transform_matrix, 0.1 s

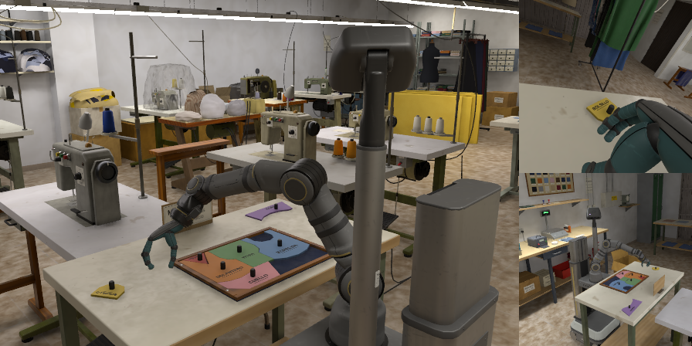R 468 279 902, -29 24 -93, 64 77 -1, 37, tips 12 15 104, 20 64 105, 5 64 105. Base. Camera -521 868 1428, 70 -67 -25, -69 -72 -1
matrix: -0.708 0.642 -0.295 0.468 0.596 0.767 0.238 0.279 0.379 -0.007 -0.925 0.902; gripper: 0.037; thumb: 0.012 0.015 0.104; index: 0.020 0.064 0.105; middle: 0.005 0.064 0.105
base: 0.000 0.000 0.000

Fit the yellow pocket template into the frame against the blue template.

matrix: -0.584 0.777 -0.236 0.506 0.720 0.630 0.292 0.333 0.375 0.001 -0.927 0.896; gripper: 0.036
